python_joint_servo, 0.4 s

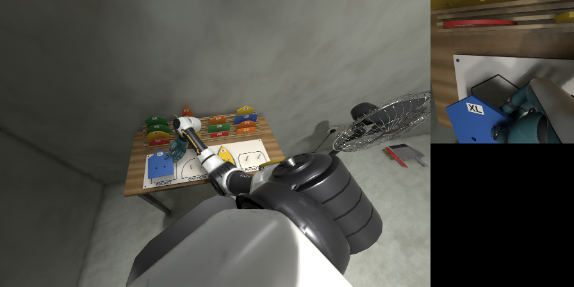R joints 26 1 73 42 -95 69, 495 -68 75, -25 93 -26, 37 -15 -92, 0, tips 16 40 123, 21 54 126, 4 52 124, -12 49 121, -27 50 109. Torso joints 427. Base. Head -37 55. Camera 52 -46 727, 46 -35 -82, -60 -80 0
arm.servo_j([0.449, 0.019, 1.276, 0.733, -1.665, 1.199])
arm.gripper.move(0.000)
arm.move_thumb(0.016, 0.040, 0.123)
arm.move_index(0.021, 0.054, 0.126)
arm.move_middle(0.004, 0.052, 0.124)
arm.move_ring(-0.012, 0.049, 0.121)
arm.move_little(-0.027, 0.050, 0.109)
torso.move(0.427)
base.move(0.000, 0.000, 0.000)
head.move(-0.645, 0.953)

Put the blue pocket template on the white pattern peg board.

arm.servo_j([0.408, 0.024, 1.282, 0.750, -1.591, 1.180])
arm.gripper.move(0.001)
arm.move_thumb(0.017, 0.077, 0.101)
arm.move_index(0.019, 0.029, 0.112)
arm.move_middle(0.005, 0.042, 0.119)
arm.move_ring(-0.012, 0.045, 0.119)
